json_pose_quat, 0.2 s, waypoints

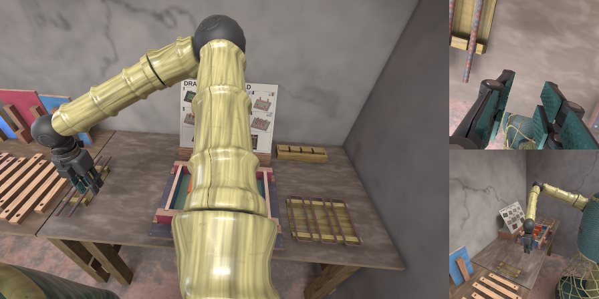R 599 101 920, 1 -2 -100, -31 -95 1, 33. Base. Camera 66 -222 1492, 72 -19 -67, -23 -97 3
{"arm": {"position": [0.599, 0.101, 0.920], "rotation": [0.008, 0.988, -0.157, 0.008], "gripper": 0.033}, "base": [0.000, 0.000, 0.000]}

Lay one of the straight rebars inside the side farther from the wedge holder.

{"arm": {"position": [0.616, 0.152, 0.908], "rotation": [0.005, 0.988, -0.157, 0.006]}}
